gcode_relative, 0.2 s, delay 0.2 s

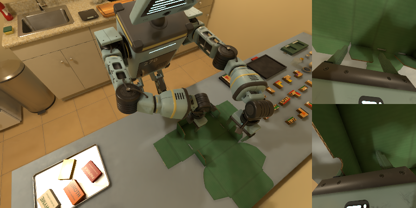R 533 -34 876, -3 0 -100, 100 -1 -3, 69. L 686 118 907, 0 1 -100, -100 1 0, 92. Base. Camera 747 -371 1584, -50 27 -82, 50 87 -2

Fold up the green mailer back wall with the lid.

T1 G91 G1 X0.0 Y0.0 Z0.0 A0.0 B0.0 C0.0 S69.3
T2 G91 G1 X1.4 Y0.8 Z-1.3
